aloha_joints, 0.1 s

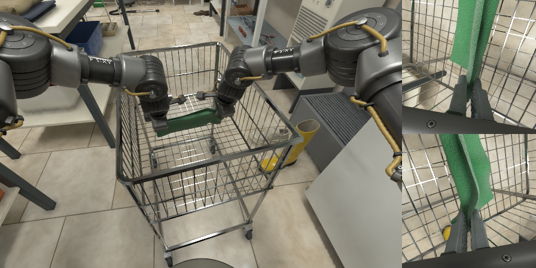R joints 101 12 -123 79 -47 -7 -122, 697 -123 640, 46 9 -88, 87 17 47, 7. L joints 103 5 -123 85 -60 -13 -89, 655 101 640, 46 9 -88, -87 -17 -47, 8. Torso joints 452. Base. Head -5 48. Camera 129 -7 1146, 67 -6 -74, -9 -100 0
[1.791, 0.084, -2.141, 1.477, -1.045, -0.224, -1.551, 0.07, 1.769, 0.218, -2.152, 1.385, -0.813, -0.125, -2.126, 0.06, 0.452, 0.000, 0.000, 0.000, -0.087, 0.837]

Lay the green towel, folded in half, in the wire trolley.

[1.773, 0.081, -2.145, 1.512, -1.050, -0.262, -1.512, 0.04, 1.756, 0.236, -2.157, 1.437, -0.804, -0.172, -2.110, 0.04, 0.452, 0.000, 0.000, 0.000, -0.088, 0.836]
